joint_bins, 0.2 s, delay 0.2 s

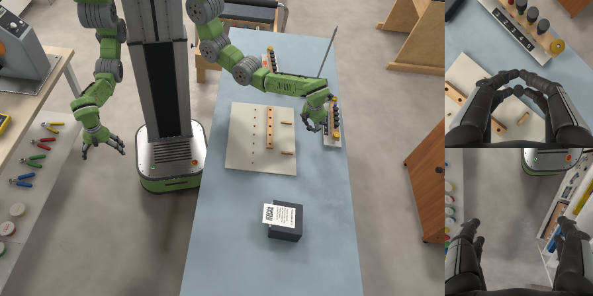R joints 11 -34 81 67 117 151 16, 423 -263 62, 0 0 -100, 0 100 0, 126, tips 18 -74 147, 18 74 147, -18 74 147, -18 -74 147. L joints 40 20 49 45 110 137 -74, 450 604 111, -13 28 -95, 92 40 -1, 0, tips 18 6 146, 18 -6 146, -18 -17 146, -18 17 146. Torso joints 664. Base. Camera 1224 15 1143, -56 15 -82, 19 98 5

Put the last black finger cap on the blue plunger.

128 128 128 128 128 128 128 255 128 128 128 128 128 128 128 128 128 128 128 128 148 161 101 113 146 120 141 0 128 128 128 128 128 128 128 128 128 128 128 128 128 128 128 128
